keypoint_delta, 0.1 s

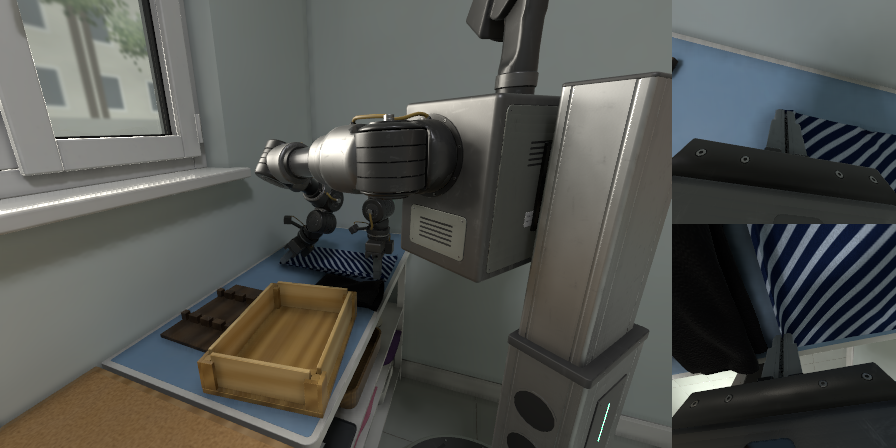R 118 427 857, 0 100 0, 38 0 93, 2. L -187 425 983, -65 71 27, 38 0 92, 2. Base. Camera 456, -1 29 96, 100 2 0

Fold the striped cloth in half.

R512467529503500505499500497 L513467529497499494500498502 B500500500
